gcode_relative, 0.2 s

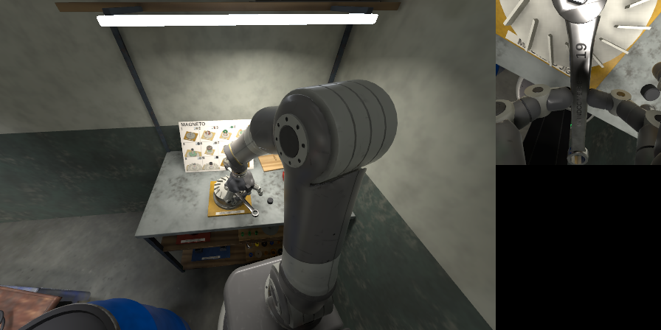R 447 60 103, 0 0 -100, 37 -93 0, 13, tips 0 -18 157, 30 94 176, 0 18 160, -30 94 176. Camera 19 135 753, 69 -18 -70, -25 -97 0

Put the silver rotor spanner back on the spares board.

G91 G1 X-0.5 Y-6.4 Z0.5 A0.1 B0.0 C2.7 S0.0
